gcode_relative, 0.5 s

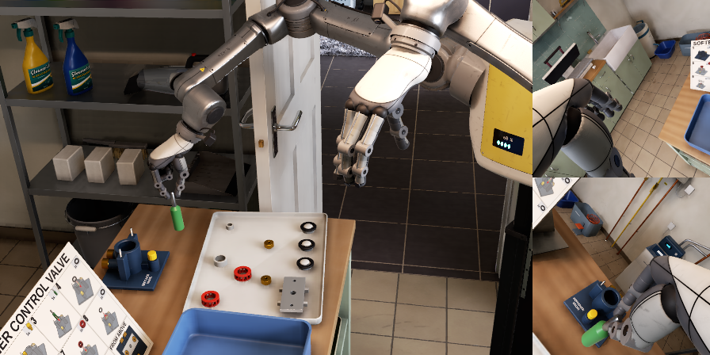R 502 -701 222, -1 1 -100, 83 -56 -1, 2, tips 16 36 134, 17 59 135, 7 49 68, -11 46 60. L 653 5 626, 0 0 -100, -100 0 0, 104, tips 9 10 133, 25 -112 135, 7 -113 135, -11 -113 131. Base. Camera 1355 527 1096, -60 -63 -50, -70 71 -5

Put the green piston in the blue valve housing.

T1 G91 G1 X71.5 Y-65.1 Z-3.4 A0.1 B-0.2 C-5.2 S0.0
